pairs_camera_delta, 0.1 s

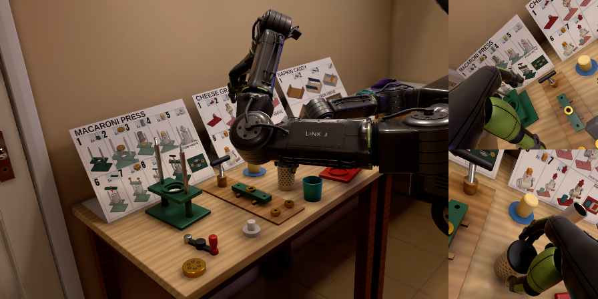R 198 52 1289, -5 95 30, -47 -29 83, 61, tips 15 10 124, 24 86 125, 7 86 125, -10 40 66, -21 39 60. L 73 -133 1098, 8 93 36, 69 21 -70, 96, tips 15 12 123, 23 -106 124, 6 -106 125, -10 -40 66, -22 -39 60. Base. Camera 611, -8 -93 -36

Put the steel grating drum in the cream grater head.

R: position x=+1 y=+1 z=+1 rotation rx=+0.0 ry=+0.0 rz=+0.1 grip=-9 thumb thumb_x=+0 thumb_y=+4 thumb_z=+0 index index_x=+0 index_y=-5 index_z=+0 middle middle_x=+0 middle_y=-5 middle_z=+0 ring ring_x=+0 ring_y=+0 ring_z=+0 little little_x=+0 little_y=+0 little_z=+0 | L: position x=+0 y=+0 z=+0 thumb thumb_x=+0 thumb_y=+0 thumb_z=+0 index index_x=-1 index_y=+0 index_z=+0 middle middle_x=+0 middle_y=+0 middle_z=+0 ring ring_x=+0 ring_y=+0 ring_z=+0 little little_x=+0 little_y=+0 little_z=+0
